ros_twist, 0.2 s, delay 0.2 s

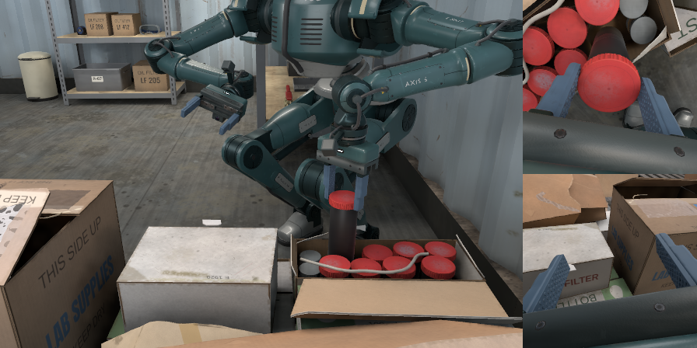R 428 -3 571, 91 37 -20, 42 -85 32, 92. L 362 355 469, 0 -1 -100, 0 -100 1, 61. Camera 1026 817 857, -64 -67 -39, -72 69 -1

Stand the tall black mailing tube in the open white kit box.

right_twist: {linear: {x: 0.000, y: 0.000, z: 0.000}, angular: {x: 0.00, y: 0.00, z: 0.00}}
right_gripper: {position: 0.092}
left_twist: {linear: {x: 0.002, y: 0.002, z: -0.080}, angular: {x: 0.00, y: 0.00, z: 0.00}}
left_gripper: {position: 0.052}
